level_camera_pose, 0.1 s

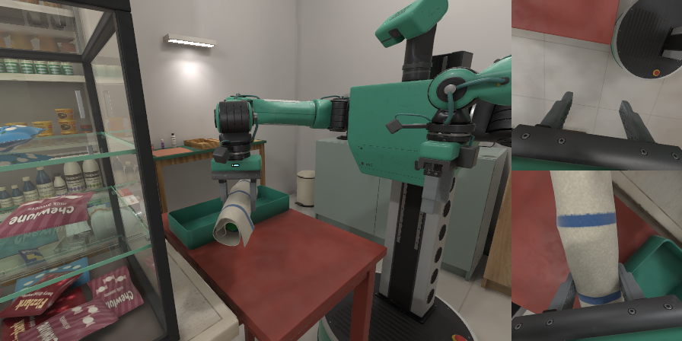R -47 234 542, 0 100 -1, -100 1 6, 55. L 347 196 445, -1 100 0, 78 1 62, 70. Camera 347, -1 26 97, 100 3 0
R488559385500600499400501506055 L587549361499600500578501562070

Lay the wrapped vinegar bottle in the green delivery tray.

R487558393501600499402501522047
